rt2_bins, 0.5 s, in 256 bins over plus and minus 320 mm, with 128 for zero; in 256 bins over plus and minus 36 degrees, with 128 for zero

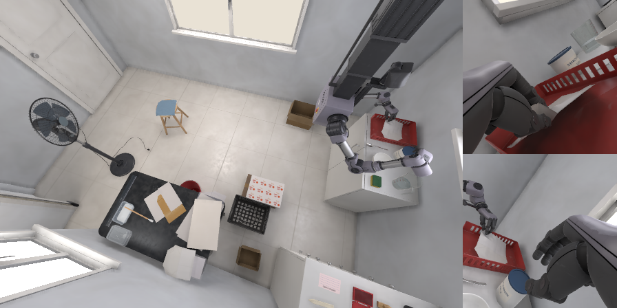R 589 -200 1138, 19 43 -88, 36 81 47, 30, tips 15 24 124, 22 69 125, 5 69 125, -11 40 66, -27 38 60. L 615 289 879, 38 -42 -83, -55 62 -56, 0, tips 15 -38 125, 21 -52 126, 5 -49 125, -12 -43 56, -28 -40 51. Base. Camera -373 -1032 2296, -18 35 -92, 94 34 -6

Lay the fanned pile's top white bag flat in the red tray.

0 128 128 128 128 128 128 175 128 128 128 128 128 128 128 128 128 128 128 128 128 128 128 127 129 122 140 138 128 255 127 134 130 129 122 129 128 123 129 128 128 131 128 128 130 128 128 128
